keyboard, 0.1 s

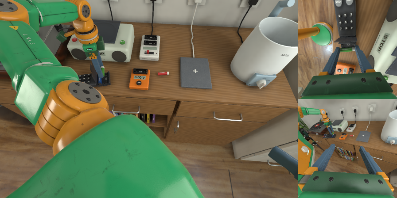R 233 252 51, -43 43 79, 89 32 32, 80. L -192 476 401, 1 100 -9, -18 9 98, 49. Camera 543, 0 87 49, 100 0 0

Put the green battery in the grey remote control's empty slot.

L> d1 f7 s1 x10
